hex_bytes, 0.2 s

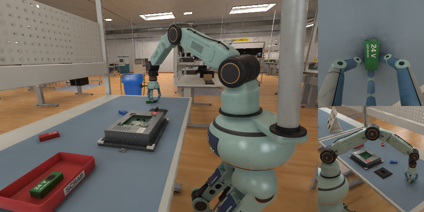R -46 293 1190, 0 100 0, 23 0 97, 31, tips 0 -24 146, 23 13 146, -17 10 146. Base. Camera 1169, 0 27 96, 100 2 0

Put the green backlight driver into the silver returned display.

8008007F4800800800E5E8008008007F17F87F88127FC7F9800800800
